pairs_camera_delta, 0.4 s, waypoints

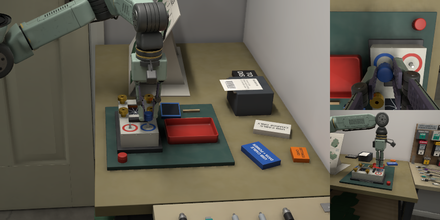R -43 2 1392, -3 89 46, -99 3 -11, 22. Camera 767, 2 -88 -47

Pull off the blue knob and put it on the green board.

position x=-4 y=+9 z=-22 rotation rx=+0.1 ry=+0.0 rz=+0.0 grip=-22
